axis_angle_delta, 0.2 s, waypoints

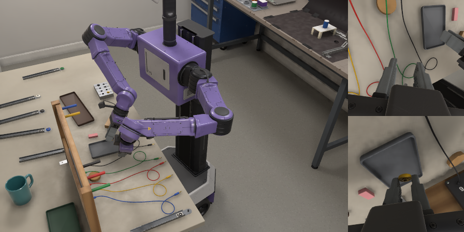R 469 84 65, 56 2 -83, 37 89 27, 21. L 501 267 149, 0 -47 -88, -55 -74 39, 32. Base. Camera 962 1199 1169, -47 -61 -64, -79 62 0

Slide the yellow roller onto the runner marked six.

right position: 3.3 0.8 4.4; rotation: 0.95 0.16 -0.27 30.8; gripper: 1.3
left position: 0.0 -7.8 1.5; rotation: -1.00 0.01 0.00 28.9
base: 0.0 0.0 0.0
